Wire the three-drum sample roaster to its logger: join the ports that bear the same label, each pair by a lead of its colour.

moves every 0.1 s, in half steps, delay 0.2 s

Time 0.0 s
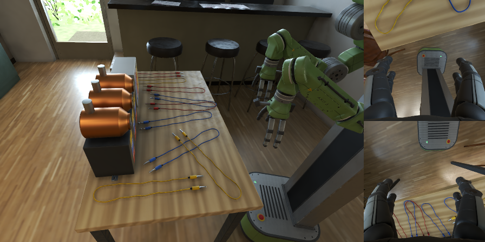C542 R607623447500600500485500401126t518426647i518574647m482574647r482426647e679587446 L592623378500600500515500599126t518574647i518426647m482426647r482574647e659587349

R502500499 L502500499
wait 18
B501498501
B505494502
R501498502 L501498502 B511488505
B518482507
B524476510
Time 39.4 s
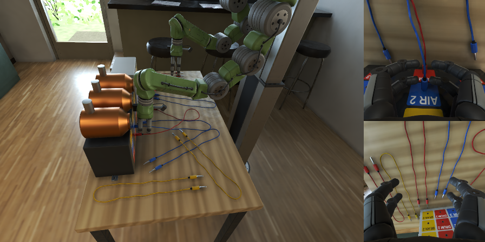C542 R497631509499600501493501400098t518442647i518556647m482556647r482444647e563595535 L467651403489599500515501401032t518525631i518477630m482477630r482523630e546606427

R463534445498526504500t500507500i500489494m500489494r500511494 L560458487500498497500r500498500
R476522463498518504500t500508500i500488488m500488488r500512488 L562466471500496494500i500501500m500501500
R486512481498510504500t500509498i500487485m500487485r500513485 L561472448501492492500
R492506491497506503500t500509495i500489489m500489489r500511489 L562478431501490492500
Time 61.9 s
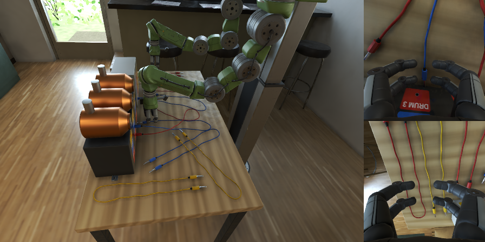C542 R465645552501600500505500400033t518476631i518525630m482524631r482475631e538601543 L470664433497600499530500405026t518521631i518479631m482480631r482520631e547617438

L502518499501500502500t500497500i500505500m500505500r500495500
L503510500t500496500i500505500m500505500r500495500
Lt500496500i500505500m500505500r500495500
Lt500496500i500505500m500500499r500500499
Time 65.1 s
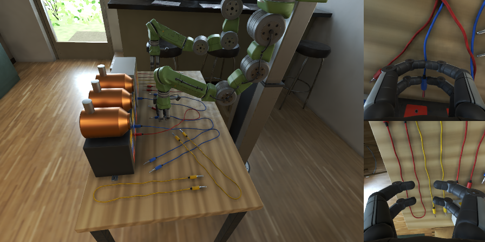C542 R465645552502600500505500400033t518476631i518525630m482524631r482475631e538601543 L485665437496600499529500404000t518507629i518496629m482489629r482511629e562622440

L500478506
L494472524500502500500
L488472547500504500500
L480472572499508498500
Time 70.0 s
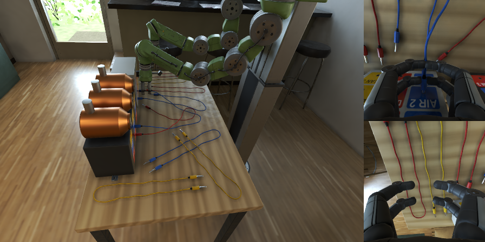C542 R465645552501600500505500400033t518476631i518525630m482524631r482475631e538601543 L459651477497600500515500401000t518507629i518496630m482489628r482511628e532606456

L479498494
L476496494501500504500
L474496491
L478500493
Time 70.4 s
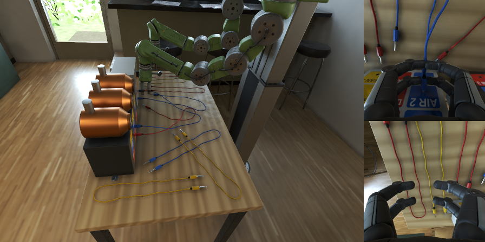C542 R465645552501600500505500400033t518476631i518525630m482524631r482475631e538601543 L458651477496600499515500401000t518507629i518496630m482489628r482511628e532606456

L482498494498500501500
L479498494
L475498492
L471496491
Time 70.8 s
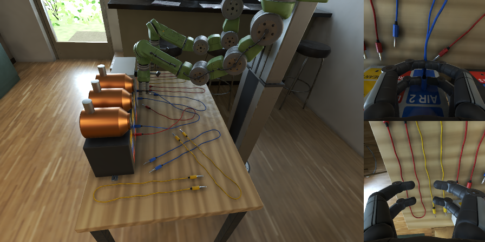C542 R465645552501600500505500400033t518476631i518525630m482524631r482475631e538601543 L456651477495600500515500401000t518507629i518496630m482489628r482511628e531605456

L467496492
L462496490
L462496490
L493506498500500500500i500529473
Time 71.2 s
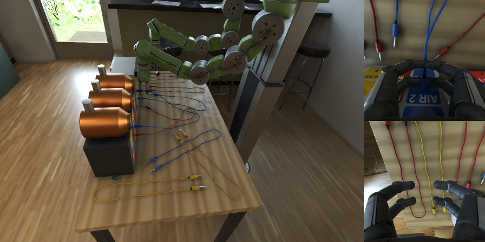C542 R466645552501600500505500400033t518476631i518525630m482524631r482475631e538601543 L455651477494600500515500401000t518507629i518496630m482489628r482511628e530605456

Lr500471479
hold
L492502497m500528480
hold
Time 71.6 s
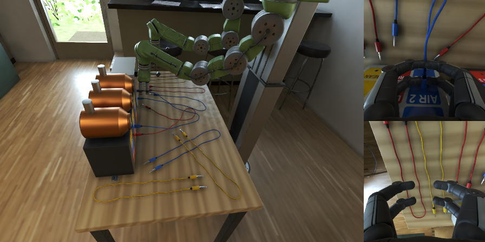C542 R465645552501600500505500400033t518476631i518525630m482524631r482475631e538601543 L455651477493600500516501401000t518507629i518496630m482489627r482512627e531606456

hold
L499502498500500497500
L506502500
L506504500
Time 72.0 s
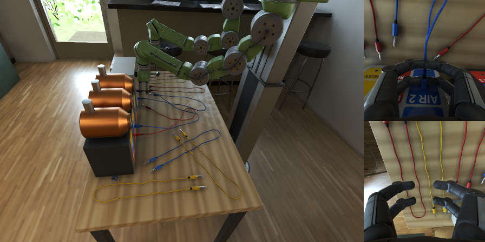C542 R465645552501600500505500400033t518476631i518525630m482524631r482475631e538601543 L455651477494600500516501401000t518507629i518496630m482489628r482511628e531606456

L506504500
Lt501481485
hold
Li500529473r500472479
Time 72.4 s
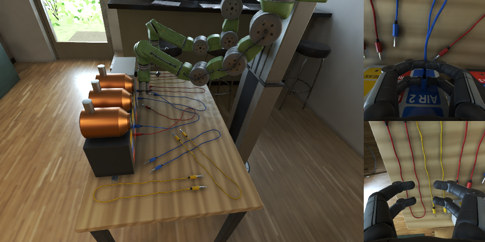C542 R464645552502600500505500400033t518476631i518525630m482524631r482475631e538601543 L455651477494600500516501401000t518507629i518496630m482489628r482511628e532606456

Lt500489491i500519483m500520487r500480487
L503504500t500504499i500498496m500502498r500498498
Lt500516501i500482500m500489502r500511502
L504504499t500517503i500479501m500486503r500514503
L511494501t500516502i500480502m500485503r500515503
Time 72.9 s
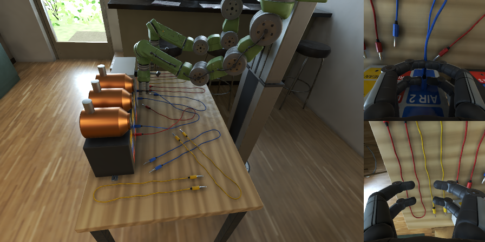C542 R465645552501600500505500400033t518476631i518525630m482524631r482475631e538601543 L455651477494600500516501401000t518509629i518495630m482489628r482512628e531606456

L520478501t500506500i500491501m500493501r500507501
L539464506t500501500m500498500r500501500
L552458511t500498500i500501500m500501500
L545468527
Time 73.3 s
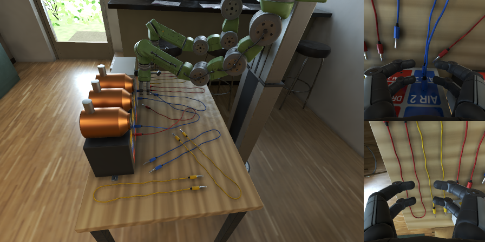C542 R464645552502600500505500400033t518476631i518525630m482524631r482475631e538601543 L458649477495600500515500401036t518526630i518475630m482474631r482526631e534607456

L528484545
L512494569500500497500
L499502588499500496500
L497514598
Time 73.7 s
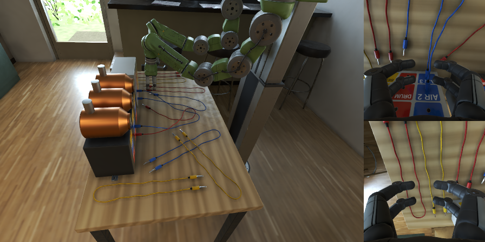C542 R465645552501600500505500400033t518476631i518525630m482524631r482475631e538601543 L465644483494600500516501401033t518524631i518475630m482475631r482525630e537607458

L497530595
L501554578502498499500
L500570558
L502566533
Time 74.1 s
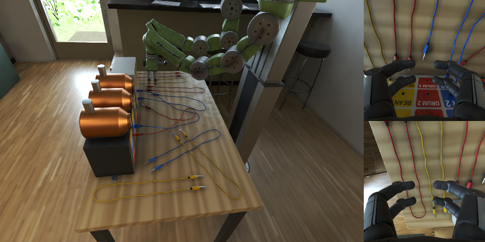C542 R465645552501600500505500400033t518476631i518525630m482524631r482475631e538601543 L464648504497600498516499401033t518524631i518476630m482475631r482525630e533603470

L502550514
L503530503
L502516499
hold
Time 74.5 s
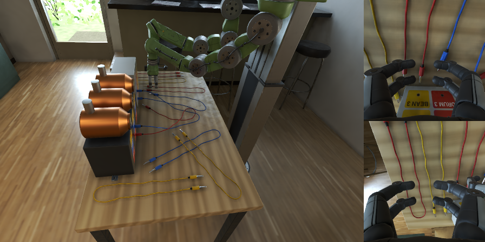C542 R465645552501600500505500400033t518476631i518525630m482524631r482475631e538601543 L464661510498600499516499401033t518524631i518476630m482475631r482525630e533603472

hold
L503498497
hold
L503500497500502500500t500498500i500502500m500503500r500497500
L502504499500506500500t500496500i500505500m500505500r500495500
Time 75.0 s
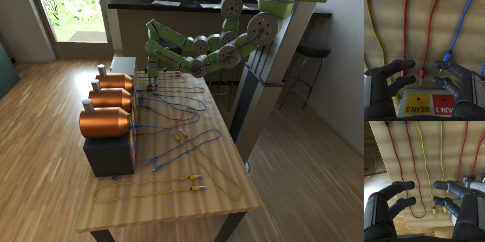C542 R465645552501600500505500400033t518476631i518525630m482524631r482475631e538601543 L464662510497600499516500401033t518524631i518476630m482475631r482525630e533603472

L500512497500512500500m500505500
L500522497501516502500t500497500i500505500m500505500r500495500
L500528497501516502500t500497500i500505500m500505500r500495500
L502528499501512502500i500505500m500505500r500495500
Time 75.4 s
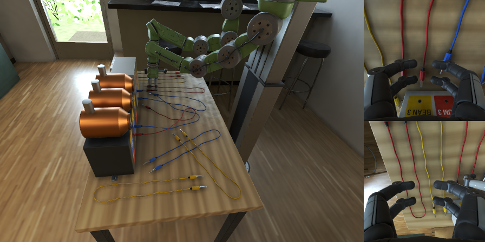C542 R465645552501600500505500400033t518476631i518525630m482524631r482475631e538601543 L464665510497600500509500400024t518520631i518480630m482480631r482520630e533604471

L502524499t500497500i500505500m500505500r500495500
L502518499500502500500t500497500i500505500m500505500r500495500
L502508499t500496500i500505500m500505500r500495500
L502502499t500496500i500505500m500501500r500499500
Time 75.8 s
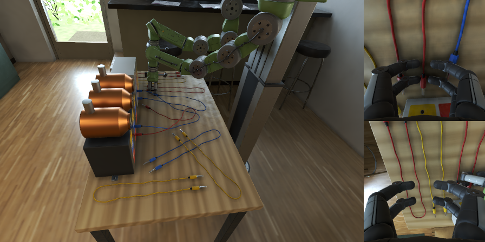C542 R465645552501600500505500400033t518476631i518525630m482524631r482475631e538601543 L464670510497600500504500400015t518517631i518486630m482486631r482514631e533604471

Lt500496500i500505500m500499500r500501500
Lt500496500i500505500
L503502497t500496501i500505501
Lt500496501i500504501
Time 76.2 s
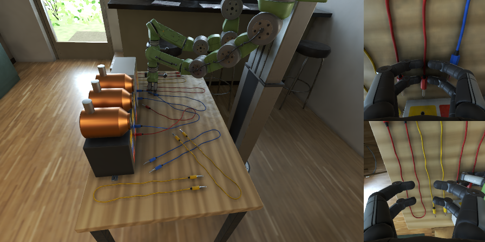C542 R465645552501600500505500400033t518476631i518525630m482524631r482475631e538601543 L464670510497600500503500400006t518513630i518491630m482486631r482514631e532604471

Lt500496501i500505501
Lt500496500i500505500
Lt500496500i500506500
Lt500496497i500508495m500507497r500493497
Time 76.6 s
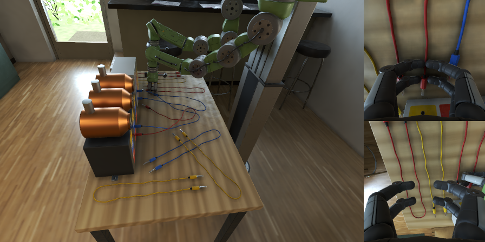C542 R465645552501600500505500400033t518476631i518525630m482524631r482475631e538601543 L464670510497600500503500400000t518509632i518494632m482486631r482515631e532604471

Lt500487490i500520484m500520487r500480487
Lt500480482i500529472m500529477r500471477
Lt500478482i500531470m500530475r500470475
Li500530472m500529477r500471477
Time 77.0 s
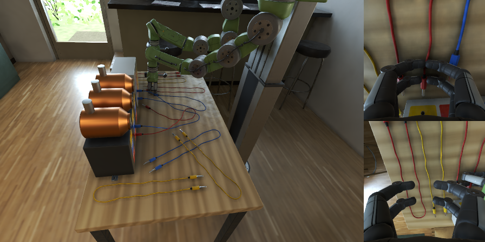C542 R465645552501600500505500400033t518476631i518525630m482524631r482475631e538601543 L464670510497600500503500400000t518508630i518495630m482488629r482512629e532604471

Lt501480484
Lt501481485i500529474
hold
Lt500481485
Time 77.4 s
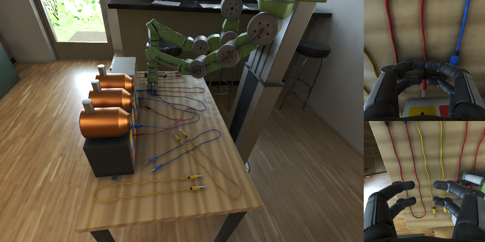C542 R465645552501600500505500400033t518476631i518525630m482524631r482475631e538601543 L464670510497600500503500400000t519507629i518496629m482489629r482511629e532604471

L502496499
L503486497
L505468493
L511440482i500530472m500529477
L518422466t500480484
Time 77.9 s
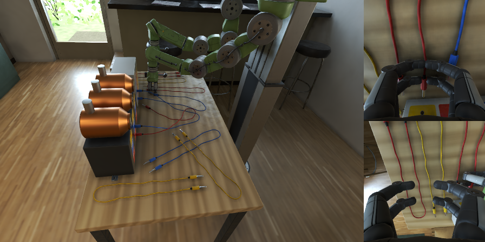C542 R465645552502600500505500400033t518476631i518525630m482524631r482475631e538601543 L464668510497600500503500400000t518507629i518496630m482489629r482511629e533604471

L530414445500496500500
L536418429
L538432412499496498500
L534448402499496498500
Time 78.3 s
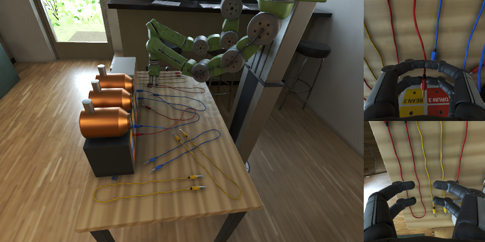C542 R465645552502600500505500400033t518476631i518525630m482524631r482475631e538601543 L468653502496600500505501400000t518507630i518496630m482489629r482511629e536607467

L529464393499494498500
L527478387
L523492383499496498500
L520504380499496498500
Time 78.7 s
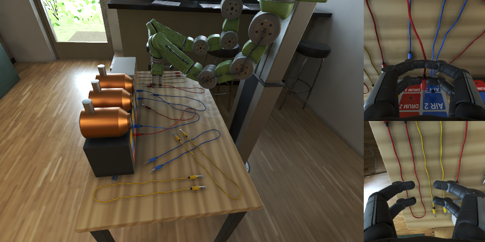C542 R465645552502600500505500400033t518476631i518525630m482524631r482475631e538601543 L475643479496600501508501400000t518507630i518496630m482489629r482511629e545610455

L517518382499494498500
L515534386
L513552396497496500500
L507564407497496500500
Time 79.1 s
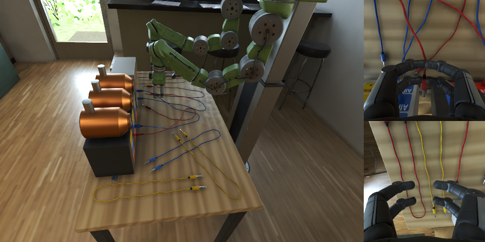C542 R465645552501600500505500400033t518476631i518525630m482524631r482475631e538601543 L478645458496600501511501401000t518507630i518496630m482489629r482511629e550612447

L496572419497494500500
L487566432
L476548454
L471526475
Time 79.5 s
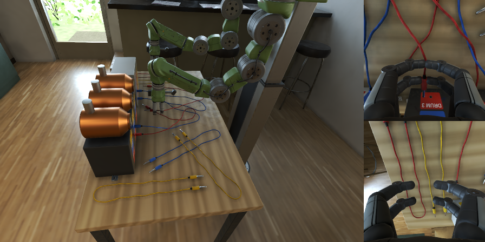C542 R465645552501600500505500400033t518476631i518525630m482524631r482475631e538601543 L478659440497600500514500401000t518507630i518496630m482489629r482511629e554619441

L478510490
L490502498
L497498500
hold
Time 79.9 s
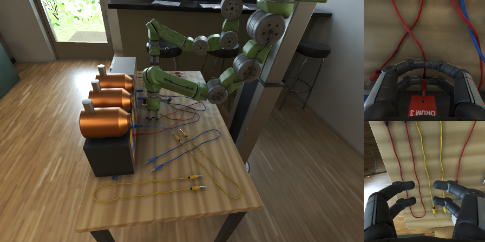C542 R465645552501600500505500400033t518476631i518525630m482524631r482475631e538601543 L473665435497600499514500401000t518507630i518496630m482489629r482511629e551619439

hold
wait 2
L497498500
L492498499
L489498499502500499500
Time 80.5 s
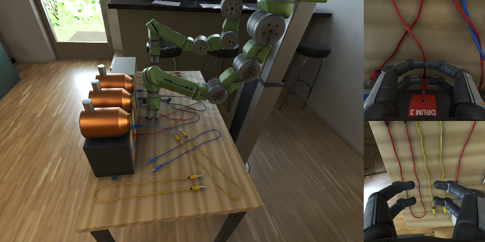C542 R465645552501600500505500400033t518476631i518525630m482524631r482475631e538601543 L473664435497600499514500401000t518507630i518496630m482489629r482511629e550619439

L489498499
L490498498
L492498499
L492498499
